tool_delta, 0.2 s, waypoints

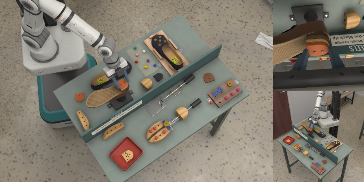R -132 1588 707, 25 89 -38, 83 0 56, 47. Camera 1766, -4 92 38, 100 4 0

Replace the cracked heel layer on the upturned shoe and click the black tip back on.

R500500501500501500519
